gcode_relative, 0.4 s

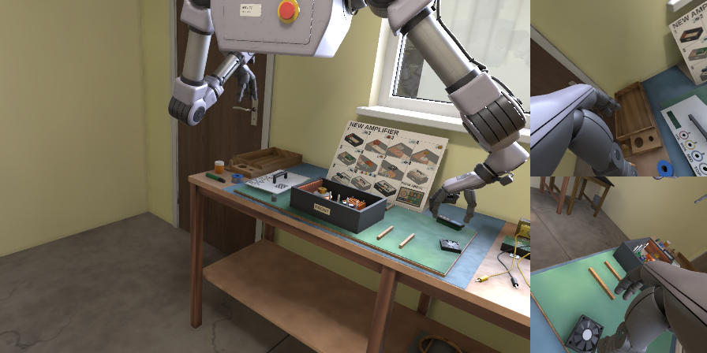R 289 -460 113, 0 0 -100, -9 100 0, 68, tips 15 5 125, 24 88 126, 5 88 126, -11 40 66, -27 37 59. L 440 319 353, 0 0 -100, -100 0 0, 96, tips 15 12 123, 26 -105 124, 5 -106 125, -16 -106 122, -40 -102 103. Base. Camera -846 -372 536, 86 39 -32, 43 -90 7

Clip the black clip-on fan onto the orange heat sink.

T1 G91 G1 X-3.6 Y-13.8 Z-33.0 A0.2 B-0.2 C0.9 S67.8
